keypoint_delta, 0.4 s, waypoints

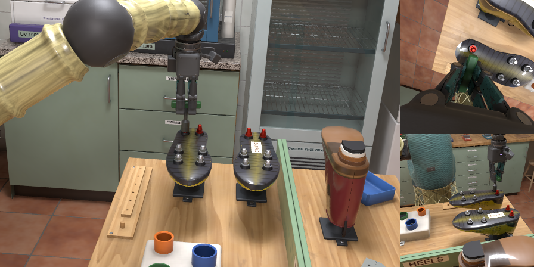R -10 536 1397, 1 100 0, 6 0 -100, 15. Camera 763, 2 40 92, 100 -5 0

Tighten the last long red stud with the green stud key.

R500488500501500485500500515
